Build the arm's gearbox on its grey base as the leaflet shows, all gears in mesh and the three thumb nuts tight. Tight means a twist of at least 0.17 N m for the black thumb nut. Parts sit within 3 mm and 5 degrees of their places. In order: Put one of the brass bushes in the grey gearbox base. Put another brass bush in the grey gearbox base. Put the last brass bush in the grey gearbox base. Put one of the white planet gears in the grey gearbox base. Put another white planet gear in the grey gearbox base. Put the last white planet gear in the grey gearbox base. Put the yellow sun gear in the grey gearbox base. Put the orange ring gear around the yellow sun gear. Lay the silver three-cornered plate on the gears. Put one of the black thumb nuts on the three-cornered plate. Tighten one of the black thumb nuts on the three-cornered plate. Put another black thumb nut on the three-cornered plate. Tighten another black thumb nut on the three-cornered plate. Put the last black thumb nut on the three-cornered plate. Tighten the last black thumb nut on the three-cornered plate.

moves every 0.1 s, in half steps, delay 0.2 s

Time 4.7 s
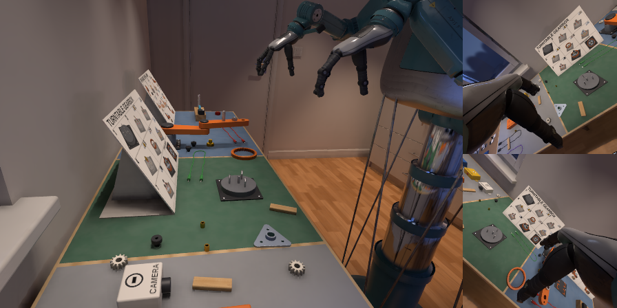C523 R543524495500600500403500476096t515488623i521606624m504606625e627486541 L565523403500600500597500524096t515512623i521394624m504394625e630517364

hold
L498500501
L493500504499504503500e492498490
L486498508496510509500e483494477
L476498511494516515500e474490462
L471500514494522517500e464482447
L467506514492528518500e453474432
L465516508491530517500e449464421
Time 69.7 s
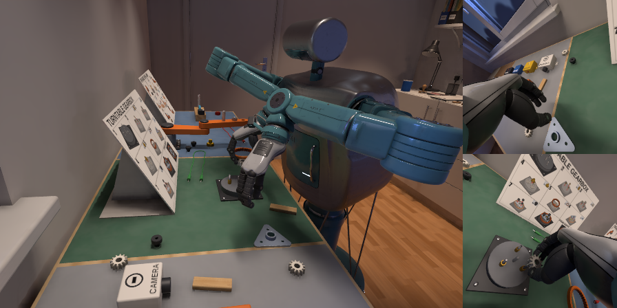C523 R515588446500600500403500523026t515526624i524566625m506568625e495519492 L517583381500600500553500585024t515473624i524434625m507433625e577536346

hold
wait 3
R497500499
hold
R500500500
hold
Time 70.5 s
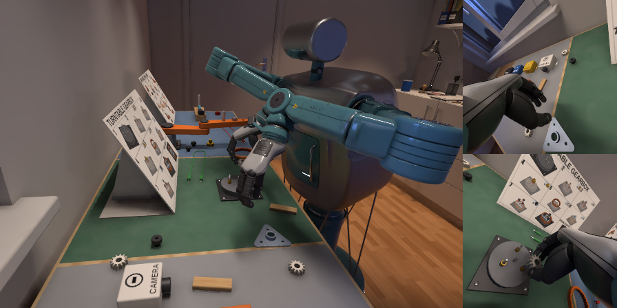C523 R515588446500600500403500522026t515526624i524566625m506568625e495519492 L517583382500600500553500585024t515473624i524434625m507433625e577536346

hold
R499520498501490502500e494522497
R501540497501482502500e485544497
R501546497500486500500e484558495
R499538498e486556496
R500526500e488546500
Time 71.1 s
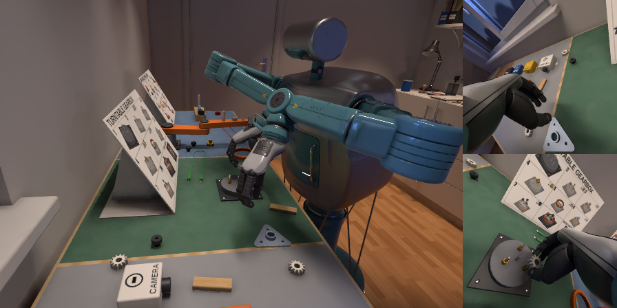C523 R515592445500600500401500516026t515526624i524566625m506568625e493524491 L517583382500600500553500585024t515473624i524434625m507433625e577536346

R500518500e493532499
Re497518499
hold
hold
hold
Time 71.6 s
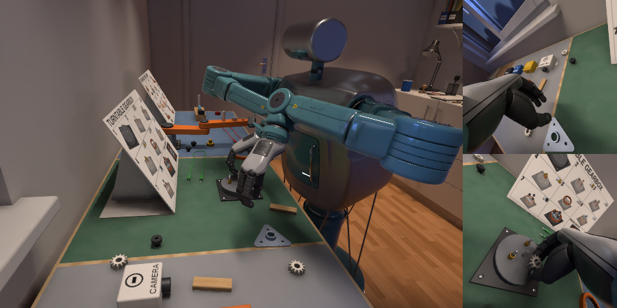C523 R515599445500600500401500514026t515526624i524566625m506568625e491534491 L517583382500600500553500585024t515473624i524434625m507433625e577536346

hold
R500510500
R501518502e497524499
R500516500
hold
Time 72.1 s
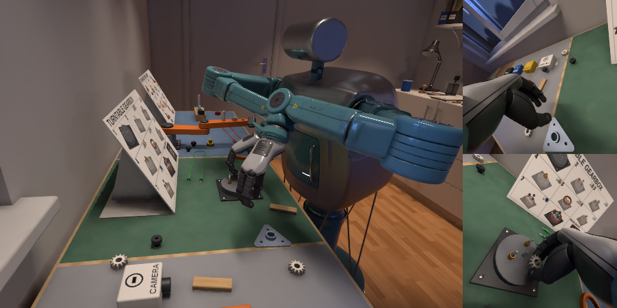C523 R515599445500600500401500514026t515526624i524566625m506568625e491534491 L517583382500600500553500585024t515473624i524434625m507433625e577536346

hold
hold
Rt499506499i500497499m500496499 L459504479t500504500i500496500m500496500
Rt500502500i500499500m500499500 L418510459t500509500i500490500m500491500
Rt500499500i500501500m500501500 L398512449t500509500
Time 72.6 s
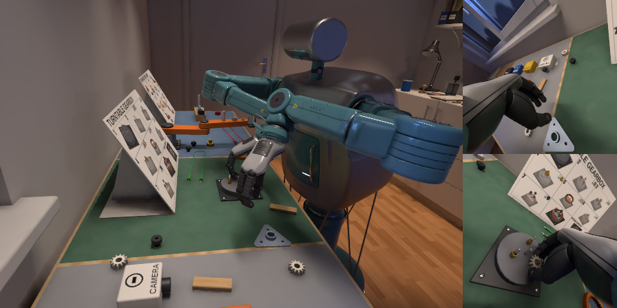C523 R515601445500600500401500514026t515526624i524566625m506567625e490537491 L517583381500600500553500585024t515473624i524434625m507433625e577536346

R500498500i500502500m500501500 L398512449e460502515
R500484500t500499500i500502500m500502500 L398510449e454498521
R498466501t500498500i500503500m500502500 L397510450
R496444505t500494500i500507500m500506500 L398510449
R489432513500498500500e496446525 L398510449
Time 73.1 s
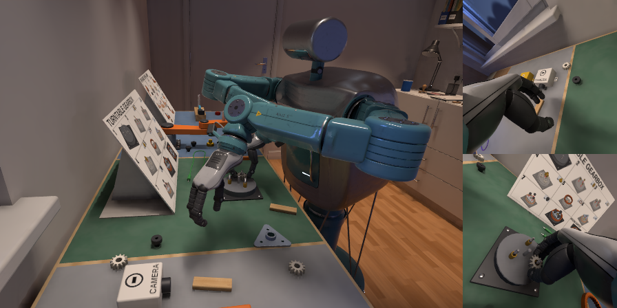C523 R515599445500600500401500514030t515524624i524568625m506570625e490537491 L491586368501600500553500585043t515482624i524424625m507424625e568537350

R469442538500496500500e490422556 L397510450
R444460563500494500500e485410593 L398512452499502503500
R433474576500492500500m501500500e487424612 L400510452
R434484578502492499500e491440615 L407508456
R432488579502492499500e495460619 L437508469
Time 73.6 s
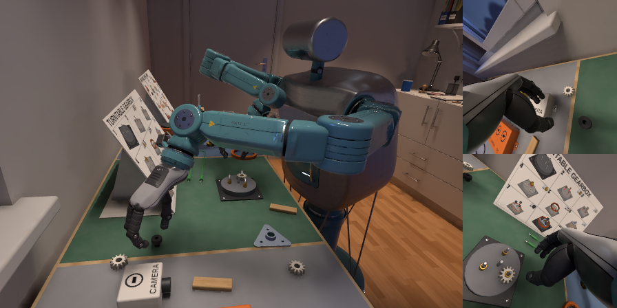C523 R506586455499600500401499510042t515518624i524575625m506575625e488521503 L464589355501600501553499585043t515482624i524424625m507424625e552540359

R427486582500494500500
R428484584500494500500
R428486584500494500500 L500498500
R427486582500494500500
R426484585501494502500
